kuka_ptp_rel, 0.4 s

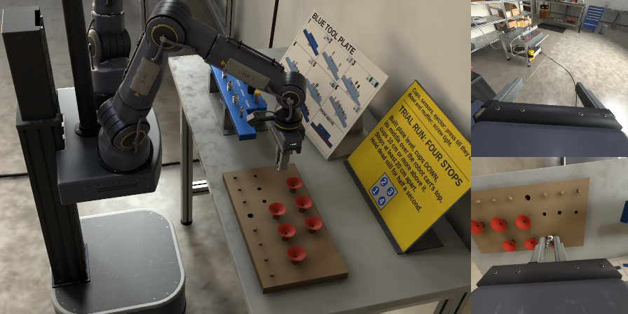R joints -17 21 -45 90 -4 66 -23, 437 -391 121, 0 -1 -100, 1 100 -1, 17. L joints 113 -11 11 101 -58 89 -69, -169 475 297, -86 -32 -41, -35 94 0, 110. Torso joints 485. Base. Camera -10 -1421 1102, 23 72 -66, 97 -25 6

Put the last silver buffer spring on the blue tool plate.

R: PTP_REL {A1 -14.37, A2 -4.56, A3 2.12, A4 7.64, A5 -5.45, A6 0.81, A7 17.15}
R: GRIP(11.6)
